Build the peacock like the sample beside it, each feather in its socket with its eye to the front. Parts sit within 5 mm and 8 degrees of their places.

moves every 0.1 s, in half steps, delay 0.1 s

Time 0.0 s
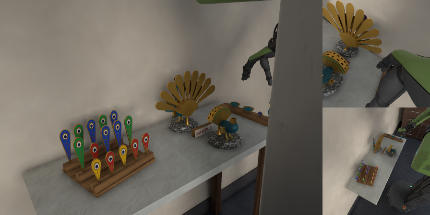C522 R589573496500600500440500580096t515488623i521606624m504606625r487607622e635467444

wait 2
Ri501500500r500489501
Ri502500500m501500500r500458494
Ri502500500m502500500r502437467
Rm502500500r503450448
Rr502478458
Rr501496479
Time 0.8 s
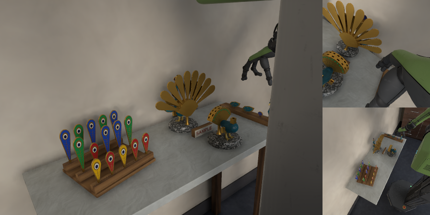C522 R589573496500600500440500580096t515488623i523606624m506606625r490540581e635467444

Rr500499493
Rt500501500i500498501m500499500r500500495
R505500504500504500500t500509501i500488501m500491500
R515502511502510501500t500511501i500486501m500488500r500501498
R528504521504520500500t500514501i501489500m500488500
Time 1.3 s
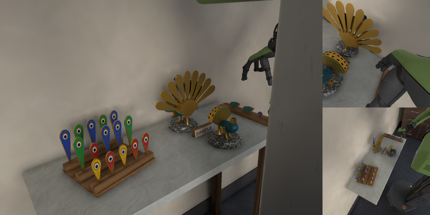C522 R589573496500600500441500581091t515493624i523597626m506601625r490540567e635468443

R541504531506530501500t500512500i501490500m500488500
R558506538508540501500t500513500i500489500m500488500
R570510539510548502500t500513500i500489500m500488500
R578512536512554503500t500512500i500489500m500488500
R582516531511556505500t500510500i500488500m500488500
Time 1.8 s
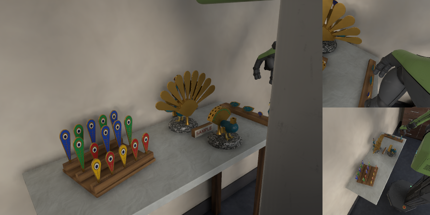C522 R603575505499600507471493596052t515513624i524580626m506582625r490540566e638475437

R584518522511556505500t500509500i500487500m500488500
R583520514509554504500t500509500i500489500m500488500
R580524507509556504500t500510500m500495500
R580528498508556506500t500503500m500495500
R577532488508556506500t500504500
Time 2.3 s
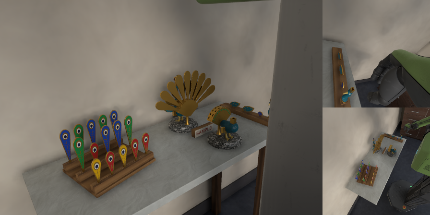C522 R625580510500599516522485596022t515528625i524564626m506566626r490540566e639487428

R573536482508556506500t500502499i500498499m500498499
R568540473507556505500t500507498i499496498m500497498r500500498
R563542466507554505500t500502500i500499500m500499500r500500499
R555540465505550504500t500504499i500498500m500497500r500500499
R544538465505542504500t501506498i500497499m500496499r500500497
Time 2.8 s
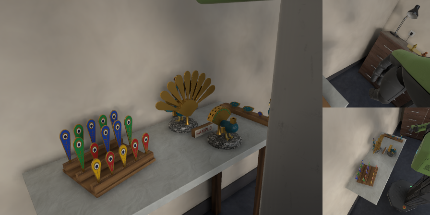C522 R643590503504598521566482573014t515532624i523561625m506562625r490540565e636500420

R531530470503532503500t500498500i500502500m500501500r500500501
R519520476502524501500t500496502
R509512484500514500500t499495502
hold
hold
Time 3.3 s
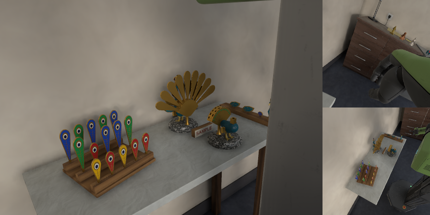C522 R650596497506598521581483556017t515531624i524563625m506563625r490540566e634505418

hold
B503500495
B512500482
R500500500 B524499465
R500500500 B535498448
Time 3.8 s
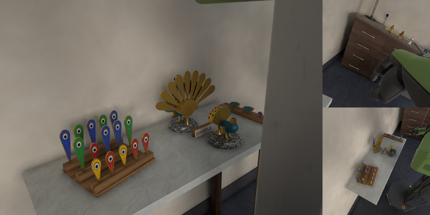C522 R654596495507597521583482552017t515531624i524563625m506563625r490540566e634505417

R501502503 B543498437
B548497432
R502500501500502500500 B549497430
R501500498 B545497434
B539498443
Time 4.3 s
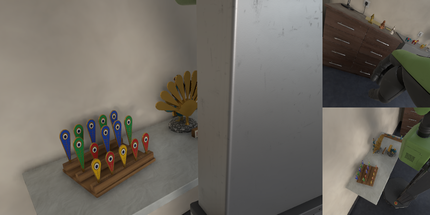C522 R673596486512598518594482530017t515531624i524563625m506563625r490540566e635505414

B530499457
R498500499 B519499473
B507500491
R498498499 B500500508
B498500524
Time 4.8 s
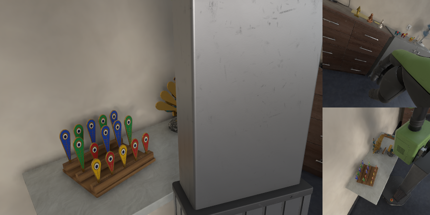C522 R678596482514598517596482523017t515531624i524563625m506563625r490540566e635505414

R497498501500498500500 B499500538
B500500551
R497500507 B501500562
R498500506 B501500570
B500500575
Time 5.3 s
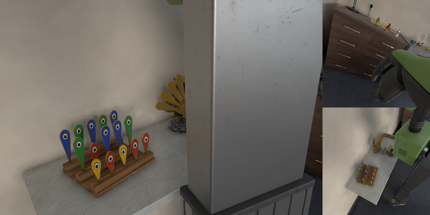C522 R654596513509598520588483543017t515531624i524563625m506563625r490540566e627505434

B500500577
R499498497 B500500576
B500500572
B500500566
B500500557
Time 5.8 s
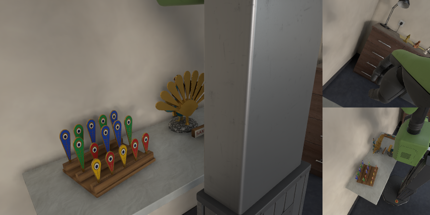C522 R620596539505598522576482563017t515531624i524563625m506563625r490540566e611505459

B500500546
B500500532
R503500497 B500500517
hold
R505500498
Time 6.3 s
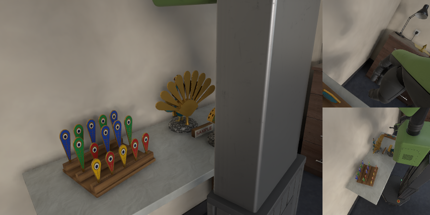C522 R604596548502598522569482571017t515531624i524563625m506563625r490540566e603505467

hold
hold
hold
R500514496499506502500
R498530488498512504500
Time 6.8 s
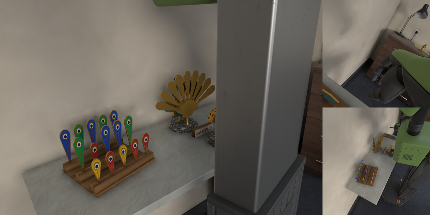C522 R605597547502598522570483569017t515531624i524563625m506563625r490540566e603506466

R492550479497520507500
R483564473495524511500
R477574473493522510500
R476572479492518509500
R485562489492512508500
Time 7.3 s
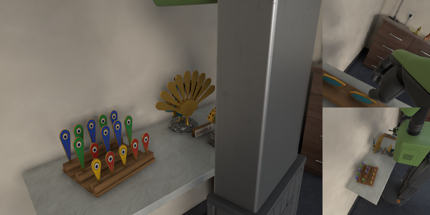C522 R601614541498599517582492556017t515531624i524563625m506563625r490540566e591519464

R494548498495504507500
R499532502497500503500
R499518502497500501500
R499508502
R500502500
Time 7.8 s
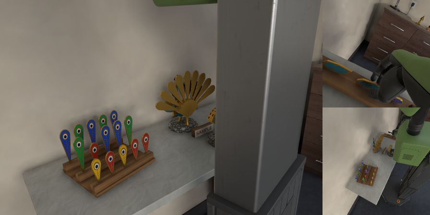C522 R599622541495599513584497555017t515531624i524563625m506563625r490540566e581524467

hold
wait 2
Rt500505500i500497500m500497500
Ri500496500m500496500
Rt500505500i500496500m500496500
Rt500505500i500496500m500496500
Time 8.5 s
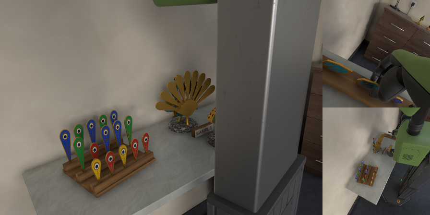C522 R600622541495599513584497555010t515535624i524560625m506560625r490540566e581524467

Rt500504500i500496500m500496500
Rt500505500i500496500m500496500
Rt500505500i500495500m500496500
Rt500500499i500495500m500501500
Rt500504499i500499500m500499500
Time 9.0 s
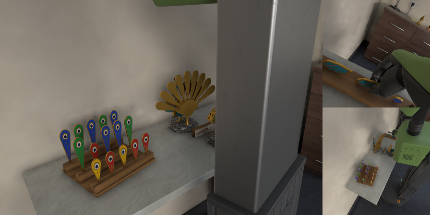C522 R600622541495599513584497555001t515539625i524555626m506555626r490540566e581524467

Rt501509498i499498499m500497499r500500499
Rt501513496i499497498m500495498r500500497
Ri499495498
Rr500500497
Rr500500497
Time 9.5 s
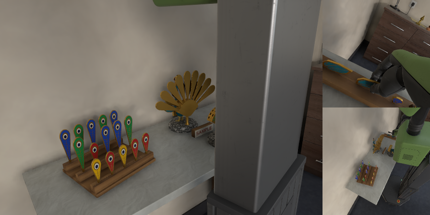C522 R600622541495599513584497555000t515540625i524555625m506555625r490540563e581524467

hold
Rr500500497
hold
Rr500498499
Rr500498499
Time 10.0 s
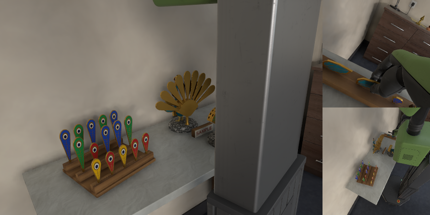C522 R600622541495599513584497555000t515540625i524554625m506555625r490539559e581524467

hold
Rr500499500
hold
Rr500499501
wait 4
R501492498
R499484497501500498500
R499474497502500496500
R497466497503498497500
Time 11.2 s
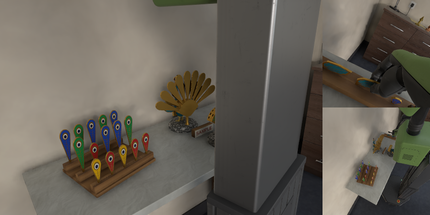C522 R600620541496599514584495555000t515540625i524554626m506555625r490537559e585523465

R494458493504492495500
R488456488502484494500
R474458484497468497500
R463466480494452498500
R458478477492442499500
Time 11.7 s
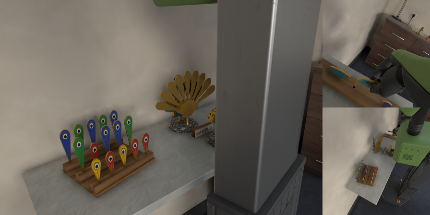C522 R596609538498599514573492568000t515540625i524554626m506555625r490537559e599514461

R457488475489440500500
R457494473491440500500
R458496471491440500500
R459494465493442501500
R458492460493442501500
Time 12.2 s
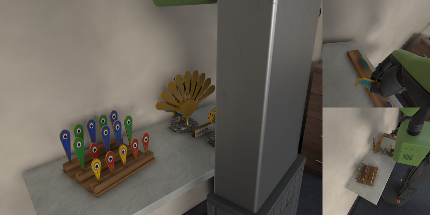C522 R585606531494600504527498596000t515540625i524554626m506555625r490537559e607506459

R462490457495448502500
R466490459495456502500
R472490464497468503500
R480494472497478501500
R489496484
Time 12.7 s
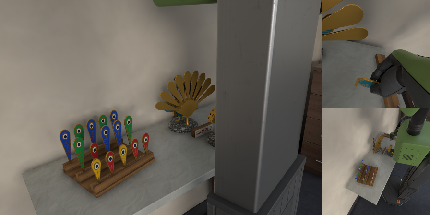C522 R576604520493600496487503599000t515540625i524554626m506555625r490537559e611500459

hold
R501498498499500502500
hold
hold
B499500501
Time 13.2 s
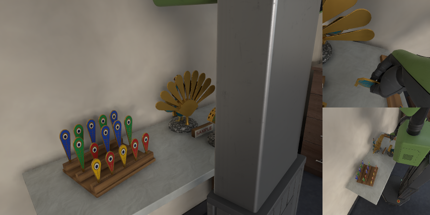C522 R575604519492600495485503599000t515540625i524554626m506555625r490537559e611499459

B493500505
B481500512
B466499520
R504498495 B454499528
B445498533
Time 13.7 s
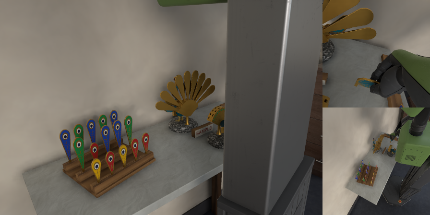C522 R576604516493600495481504598000t515540625i524554626m506555625r490537559e617499455

B438498536
R497500501 B435498538
B437498536
B443498535
B450499530
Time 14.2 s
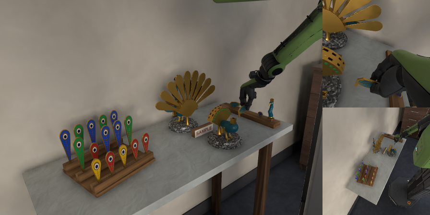C522 R585604500493600494469503595000t515540625i524554626m506555625r490537559e632500446

B461499523
B474499515
R498500504 B489500507
hold
hold
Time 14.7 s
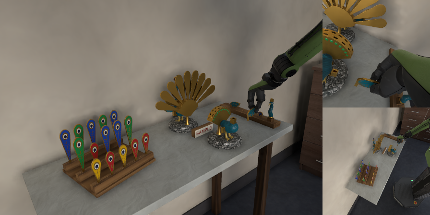C522 R589603494493600494463503593000t515540625i524554626m506555625r490537559e638499444

hold
hold
hold
R489494495502494501500
R470490494501488503500
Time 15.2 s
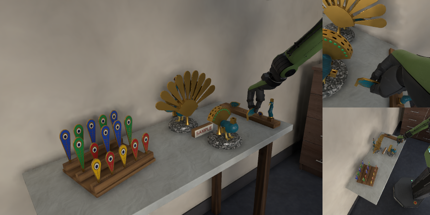C522 R589603494493600494463503593000t515540625i524554626m506555625r490537559e638499444

R450482489503480503500
R441478485504476506500
R444482482506476507500
R456492485506482507500
R474506491505490504500
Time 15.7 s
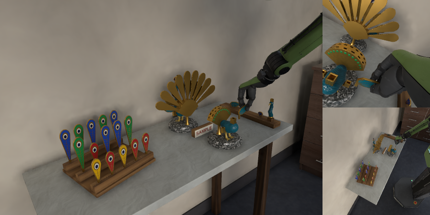C522 R576599491490599496447498585000t515540625i524554626m506555625r490537559e637500444

R489514495
R499512497502500501500
R500506500
hold
hold
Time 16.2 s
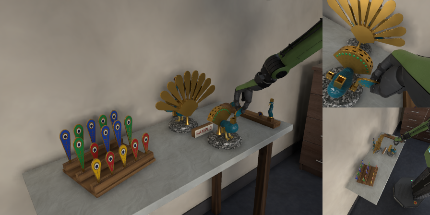C522 R574602490489599498444496583000t515540625i524554626m506555625r490537559e636504442

R500504500
R498510499501502503500
R498514499
R500512500
hold
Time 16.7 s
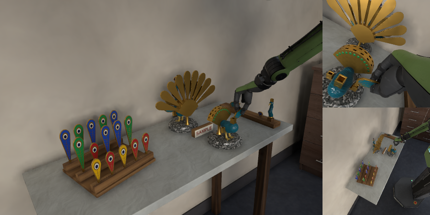C522 R574604490488599498445495584000t515540624i524554626m506555625r490537559e635506440

R498504499
hold
hold
R500504500500502500500
R501508498501502498500
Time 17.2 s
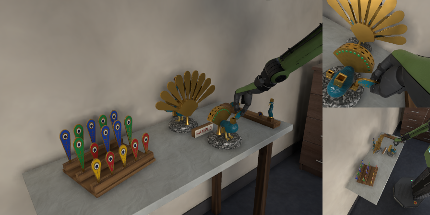C522 R573605490487599498446494584000t515540624i524554626m506556625r490537559e635507439

R499510497501502498500
R498510499
hold
hold
R500502500500500500500
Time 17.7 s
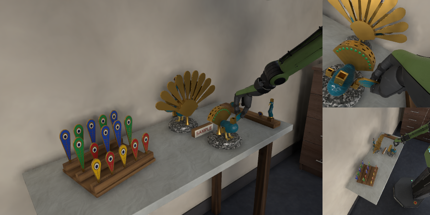C522 R573607490488599499446494584000t515540624i524554626m506556625r490537559e634509438

hold
hold
R499500497t501508498i499496499m500497499r500499501
Rt500503499i500499499m500499499r500499500
Rt500499500i500501500m500501500r500501500
